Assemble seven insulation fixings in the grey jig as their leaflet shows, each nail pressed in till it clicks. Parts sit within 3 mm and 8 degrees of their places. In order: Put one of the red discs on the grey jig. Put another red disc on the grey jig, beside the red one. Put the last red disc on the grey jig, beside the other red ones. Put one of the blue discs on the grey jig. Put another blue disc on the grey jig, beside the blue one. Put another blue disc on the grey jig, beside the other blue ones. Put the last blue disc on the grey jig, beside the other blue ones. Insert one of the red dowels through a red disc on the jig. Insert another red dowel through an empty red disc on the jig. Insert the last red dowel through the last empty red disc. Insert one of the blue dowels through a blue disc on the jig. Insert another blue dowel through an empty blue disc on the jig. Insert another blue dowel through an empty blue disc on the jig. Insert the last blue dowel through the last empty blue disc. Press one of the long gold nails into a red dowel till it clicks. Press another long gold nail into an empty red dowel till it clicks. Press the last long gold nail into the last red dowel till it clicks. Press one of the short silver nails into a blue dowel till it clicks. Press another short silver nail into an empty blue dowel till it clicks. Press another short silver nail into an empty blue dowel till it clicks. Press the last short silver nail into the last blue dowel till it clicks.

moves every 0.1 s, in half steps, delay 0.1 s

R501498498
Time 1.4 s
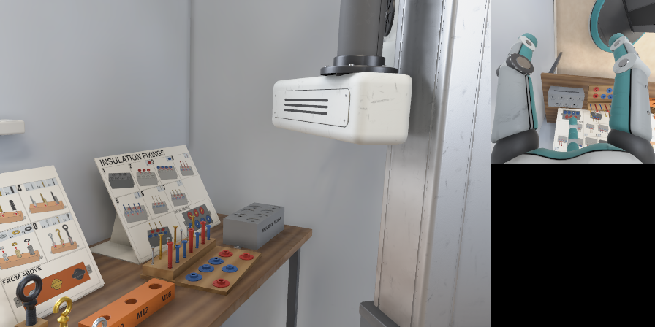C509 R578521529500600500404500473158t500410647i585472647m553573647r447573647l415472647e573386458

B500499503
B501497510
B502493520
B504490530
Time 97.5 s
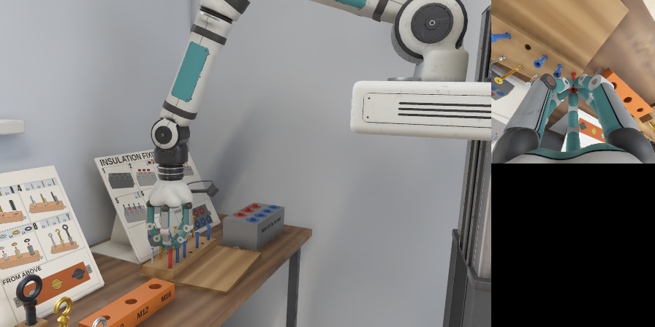C509 R459583482500600500435500424014t500485646i513495646m509512646r491512646l486495646e505430469

Rt500502500i496501499m498497499r502497499l504501499
Rt500506496i491503495m495493495r505493495l509503495
Rt500509495i488505493m493491493r507490493l512504493
R503496501i489504493
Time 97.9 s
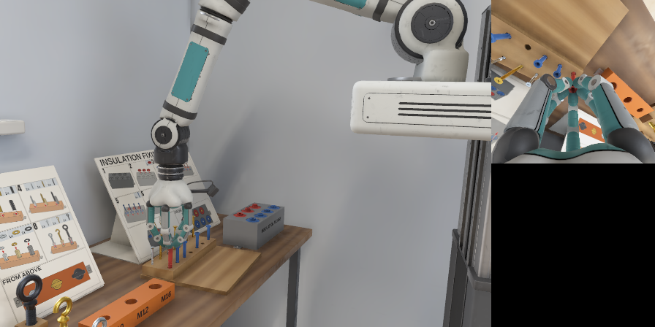C509 R459583482500600500435500424011t500486646i512495646m508511646r492511646l487495646e505430469

R503488501t500507497m494492494r506492494
R503474501
R503458501
R501442502
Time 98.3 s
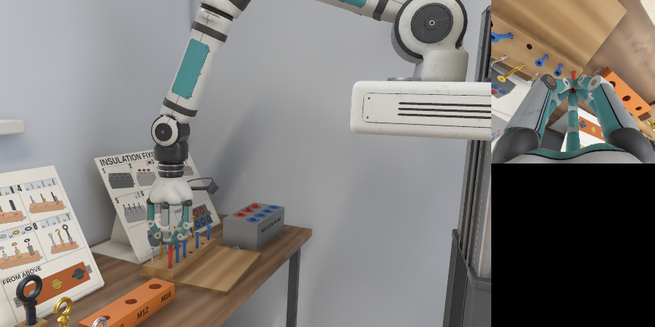C509 R459579482500600500435500424010t500486646i512496646m507510645r492511645l487496646e506426469

R503424501
R503410503
R508402510
R515406522
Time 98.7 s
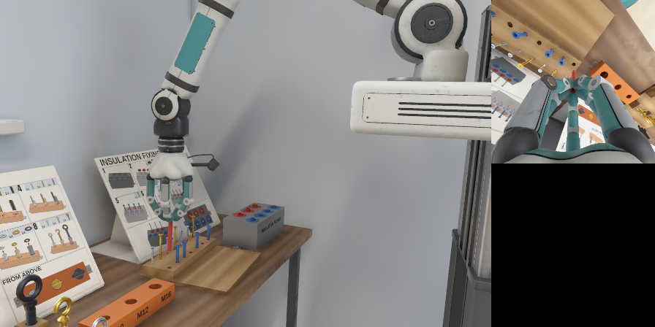C509 R459565482500600500435500424010t500486646i512496646m507510645r492511645l487496646e512416467

R529438553500502500500
R542476582
R550496597499502498500
R552498598500502500500
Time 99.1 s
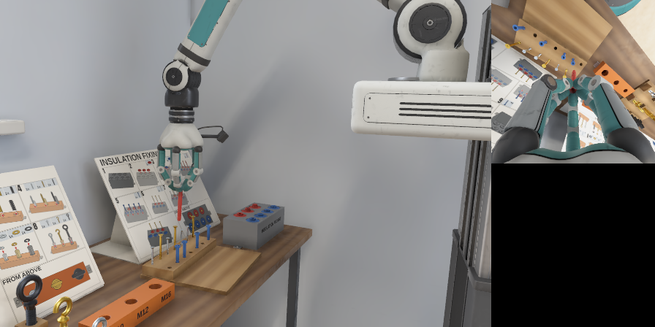C509 R466551495500600500434500425010t500486646i512496646m507510645r492511645l487496646e522406474

R554498595500502500500
R553498593500502500500
R551500594500502500500
R552500596502502499500
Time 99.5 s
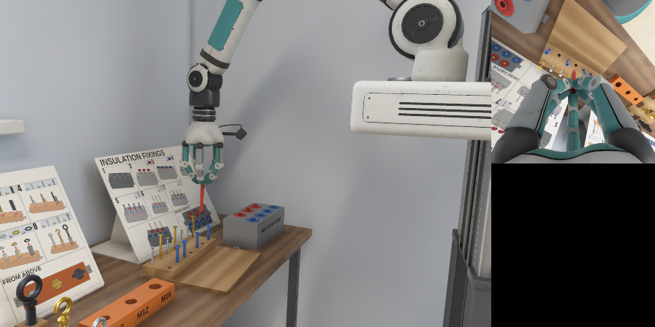C509 R476551514500600499433499426010t500486646i512496646m507510645r492511645l487496646e527406483

R552498596502502499500t500507496m495493495r506493495l511505494
R551498594502502499500
R550498592502502499500
R549498588500502500500
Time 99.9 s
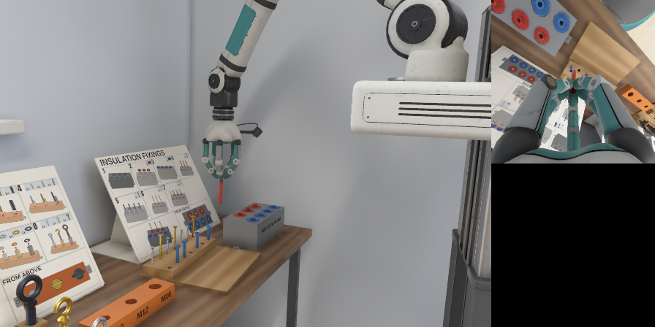C509 R486551535500600500432500427010t500487646i512496646m508511645r492511645l487496646e533408493

R543498578
R535498564
R526502546
R518504530
